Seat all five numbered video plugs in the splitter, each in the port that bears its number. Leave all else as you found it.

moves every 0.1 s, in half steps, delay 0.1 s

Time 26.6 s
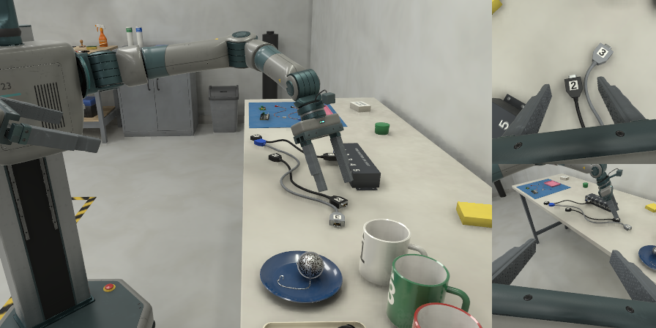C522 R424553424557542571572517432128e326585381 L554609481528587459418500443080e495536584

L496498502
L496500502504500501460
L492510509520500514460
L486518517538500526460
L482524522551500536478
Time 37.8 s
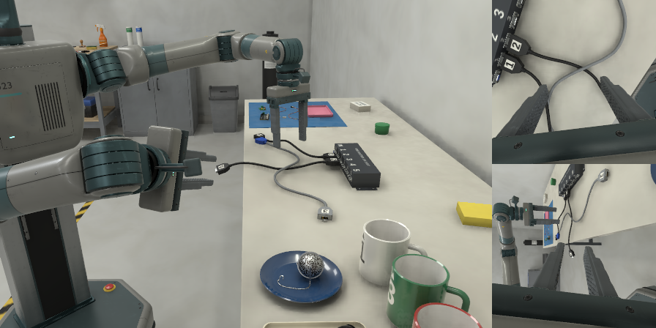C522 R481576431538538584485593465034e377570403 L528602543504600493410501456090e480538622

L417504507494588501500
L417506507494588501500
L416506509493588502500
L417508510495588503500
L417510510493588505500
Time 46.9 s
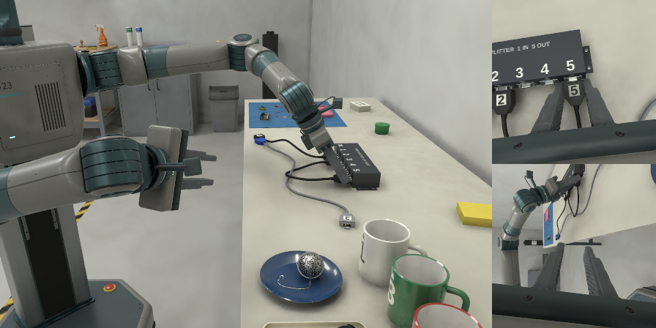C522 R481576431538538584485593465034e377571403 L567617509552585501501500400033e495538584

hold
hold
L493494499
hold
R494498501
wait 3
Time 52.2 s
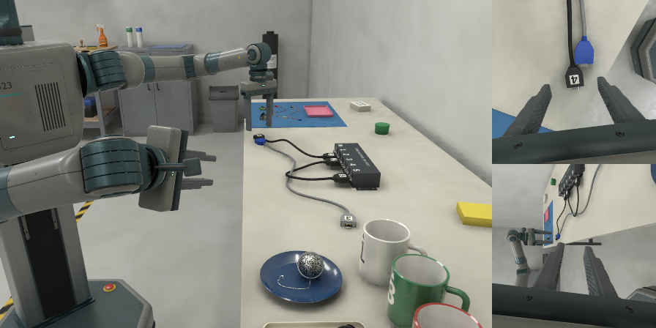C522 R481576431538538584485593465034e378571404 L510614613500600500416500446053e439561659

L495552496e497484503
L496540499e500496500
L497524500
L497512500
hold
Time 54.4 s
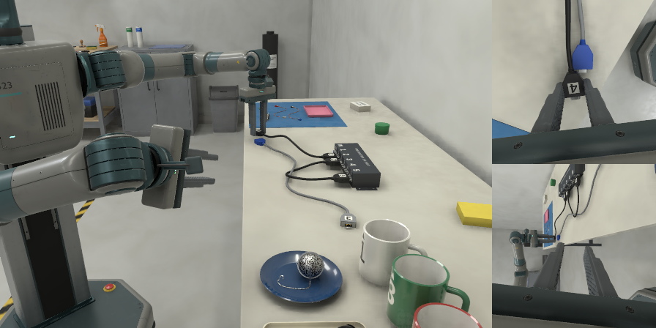C522 R482578437540538584484593466034e376575404 L507613609500600500420500441033e440558660

R511518568501506498500 L434460397500440503500e531498484
R513518573500506500500 L433472386500436503500e546490475
R515520574500508500500 L439480381502436504500e562480465
R515522574 L443486377502438507500e578474452
R513520573501506498500 L453488371502438510500
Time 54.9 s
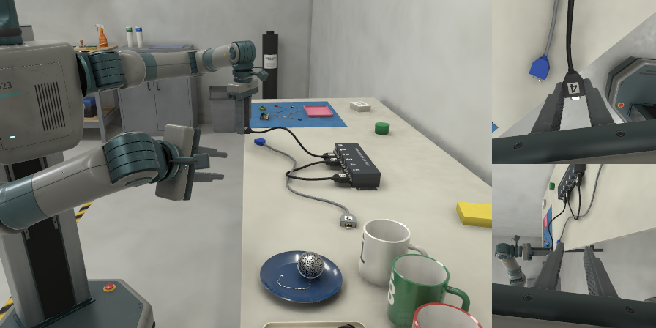C522 R486583453544538581482593466034e376584407 L493607584498600501456500410033e450555653

R515520574501506498500 L461488368503438513500
R515520574500508500500 L470490365501436514500
R515520574502508501500 L479492364499436514500
R516520572 L492492364497436513500
R516520572501506498500 L503492363496436515500
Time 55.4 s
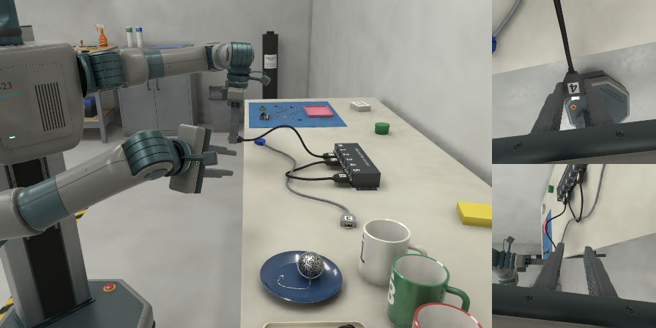C522 R491588472548537579480593468034e377590412 L487605550487599499510500401033e471548635

R518520574501506498500 L515492360495434516500e571470403
R519520572500506500500 L525492361492432519500
R520522568500504500500 L537490365490430518500
R519518562498504499500 L546490370488432518500
R517516552 L554488374486434514500
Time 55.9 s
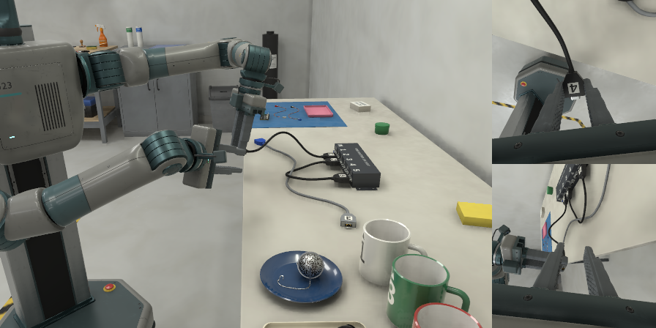C522 R496594487551537577479593469034e381594419 L495603520476596483559501420033e485542614

R515514545500504500500 L556488380486438511500
R512512536 L551490402489448507500
R510510529 L542494426491460505500
R506504518 L527494457493476502500
hold
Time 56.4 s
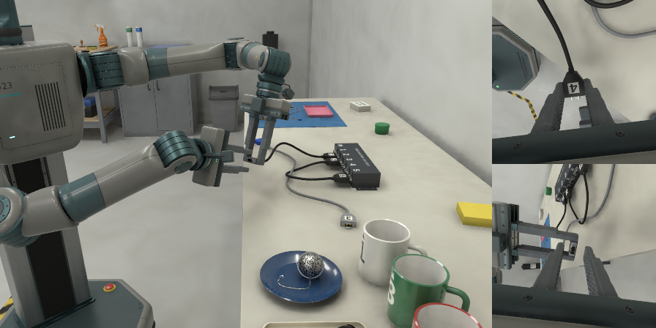C522 R499596494552538577478593469034e384595424 L504602502478593469582501443033e490542603

R499498502 L501496496
L498498499500500497500
R497498500
hold
R501500506
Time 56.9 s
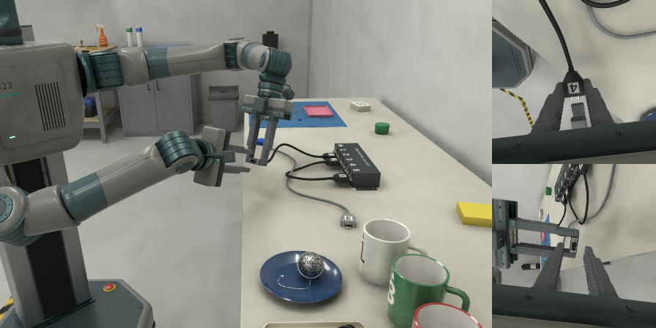C522 R499596494552537577479593469034e384595424 L504602501479593469583499444033e490542603

R516512531500500497500
R533524555
R535524559
R524516543
R511508522498502499500
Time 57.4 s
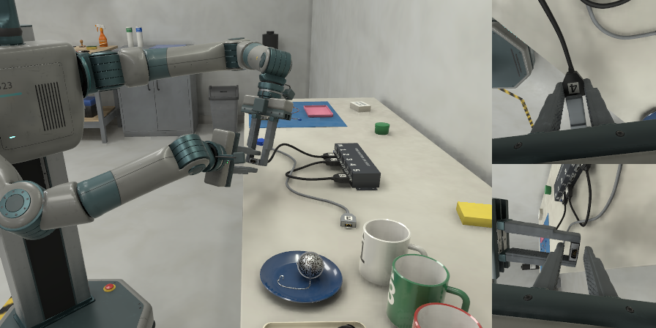C522 R505601503552537577479593469034e389596432 L505602502479593469583499444033e490542603

R504502508498502499466 L496496499
hold
hold
hold
R497498500 L497498500500500500537
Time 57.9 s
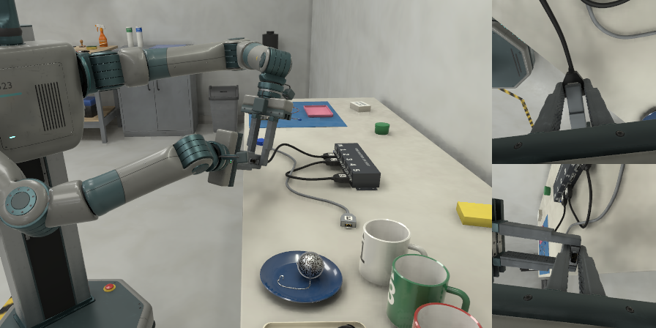C522 R506601504553537576480593469014e390596433 L504602502479593469583499444035e490542603

hold
hold
hold
R497496500498498496500 L499490502
R497496500485490477500e504504511 L506460512e499484502
R497496500470478455500 L513426526501506498500e496476505
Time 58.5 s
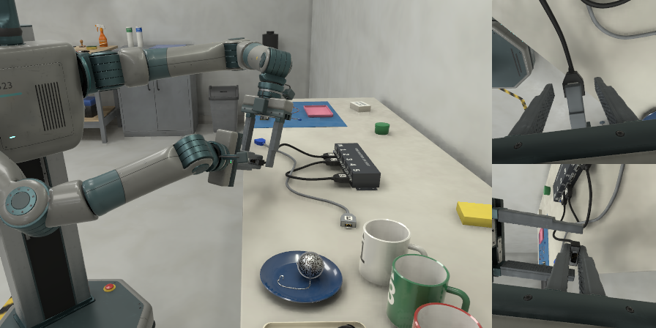C522 R506601504553537576484593465014e390596433 L505600502479593469583500444070e490541603

R496498502453466428500 L515420535507530495500e504468483
R497498500441458411500 L514434537510558490500
R497498500435454403500 L512456530514578486500
R498498499433452402500 L511472527514586483500
R497496500433450402500 L510484523512588482500
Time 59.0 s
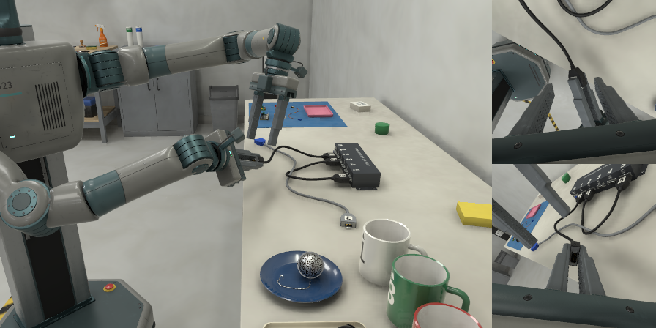C522 R506601504553537576546562437014e390596434 L508587509476596482557499418070e492535597

R497496500433450399500 L510488523509588479500
R497496500433450399500 L509492520506586477500
R497498500433452399500 L510492516503586477500e503490484
R497498500433452399500 L510494513500586477500e501492493
R497496500433452399500 L510496510496588479500e498496506
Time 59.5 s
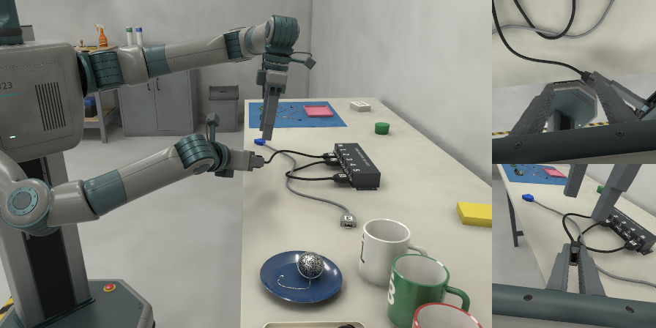C522 R506601504552538577585473455014e390596434 L512585514488599501491499400070e493533593

R497496500433450399500 L510498510494588479500
R496496502431450400500 L509500508490586481500
R497498500436454407500 L508502506488586483500
R496498499445460419500 L507502503485588483500
R496498499460470439500 L506504502483590486500
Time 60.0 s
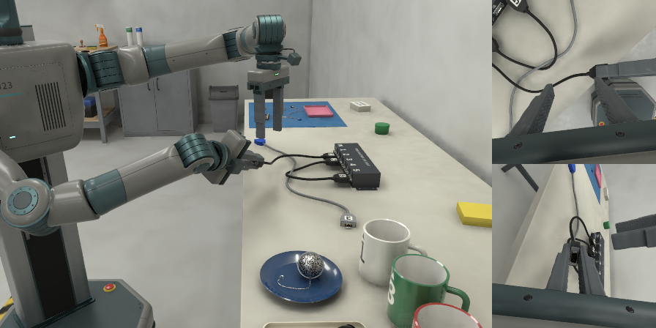C522 R506601505552538576537409520014e390596434 L515586515504600495424500435070e491535599

R496496499477484465500 L503504500480592489500
R497496500491494485500 L500508500479592491500e483520546
L498508499477592494500e483518543
L494512498477590497500e488518531
L493516497477590502500e493518518
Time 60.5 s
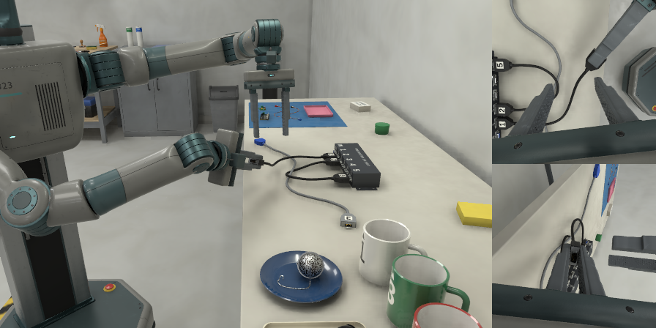C522 R506601505552538576521407531014e390596434 L515588515499597476400500502070e487539610

L488526496479588504500
L485544490479582506500
L480558484485566506460
L479566478492538504460
L481564479496516502464
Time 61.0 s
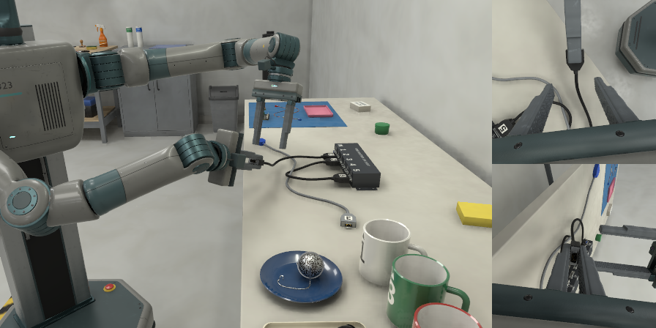C522 R506601505552538576522407531014e390596434 L513597513480593469416500554043e488544609

L484552482
L489534488498500499491
L492516494
L494502495
L492496494
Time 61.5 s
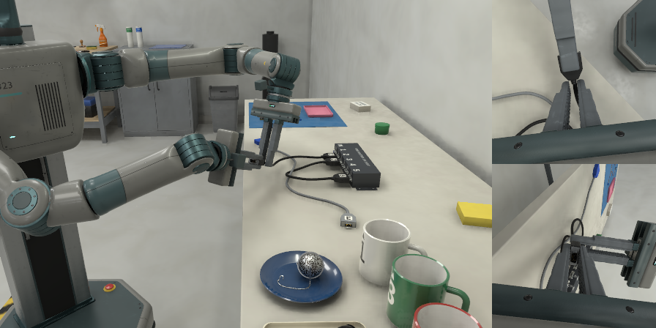C522 R506601505552538576521407531014e390596434 L510607510479593469418500557013e488547608

L491494492
L492494494
hold
L497496500
L497496500500500500487
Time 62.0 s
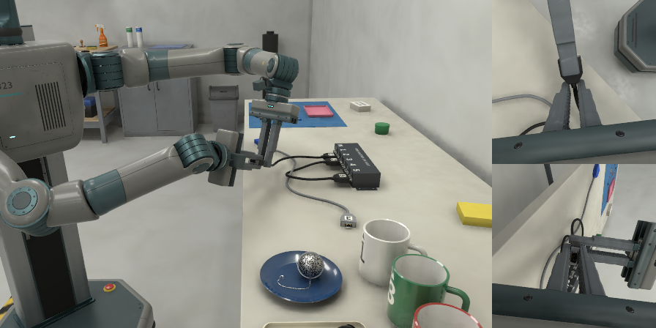C522 R506601504552538576521407531014e390596434 L509607509479593469418500557013e489546608

hold
hold
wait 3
R496498502500498500520
hold
hold
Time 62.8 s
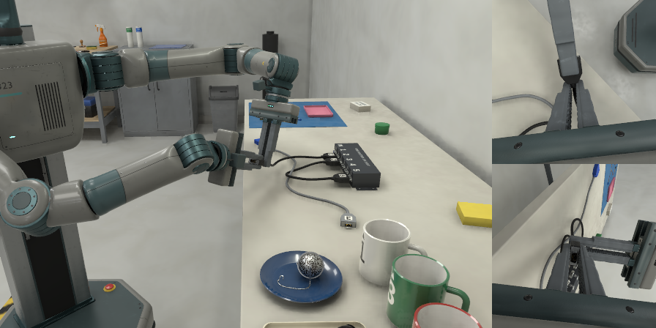C522 R506601505552538576521407531031e390596434 L509606509479593469418500557008e489546607

hold
R489490486
R470478460e483504471
R453466434e468504448 L501498508503492497500
R442460419e459500436 L507500526509474495500
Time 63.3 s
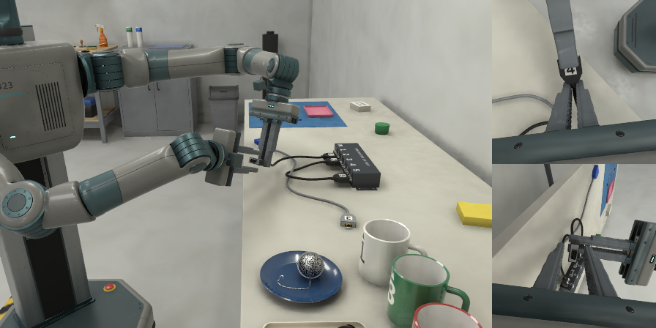C522 R502599499552538576521407531034e387596429 L510607509479593469417500556008e489547608

R440454415e456494433 L510500542515454491500
R439454417e456492436 L508500548519434492500
R439456417e455492441 L504498542522420492500
R440456415 L505496532524414496500
R440458418 L506496521524412499500
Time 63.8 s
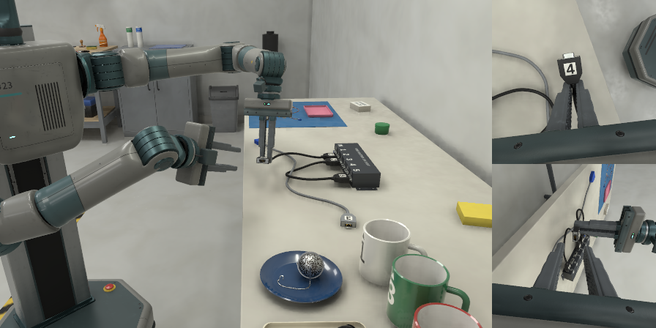C522 R489589479552538576521407531034e375595413 L512607518498597478400500508009e486545614

R444460423 L507498513522410502500
R452466435 L508498509519410505500e518486458
R462472448500500500500 L507496508518410507500
R474480466 L509496505515410507500
R484488482 L513498503511408506500
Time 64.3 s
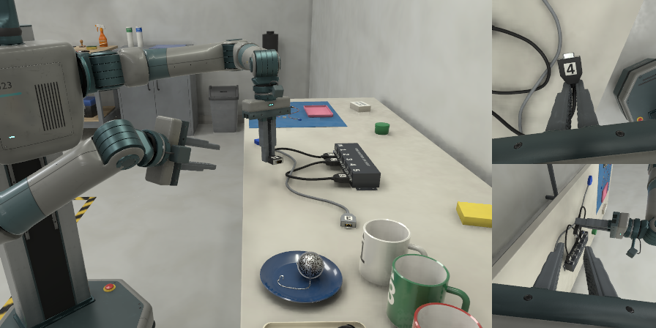C522 R479582465553538576522408531034e367593404 L514607521503600494419500441009e489543606

L524500499508408506500
L535502495505408507500
L554506490503412505500e517498454
L576514492503418503500e516494451
L595520494500432500500e516500451
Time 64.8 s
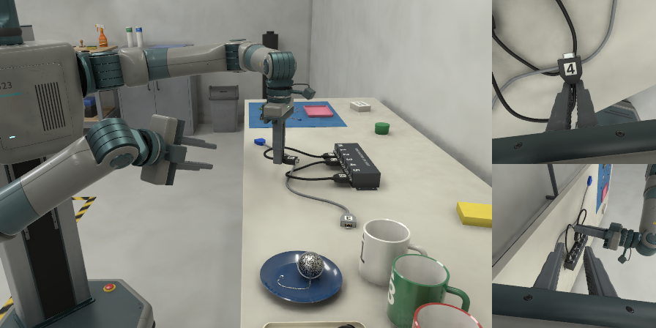C522 R478582464552538576522408531034e367592403 L525609519499600500476500403009e492542598

L607528502500450497500
L604534505500470497500
L594536504
L577532503
L558524501
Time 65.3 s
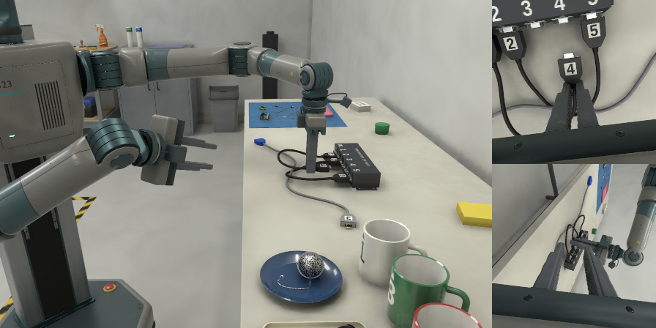C522 R479582464552538576522408531034e366592404 L549618519499600500500500400009e495545587

L540514502
hold
hold
hold
hold
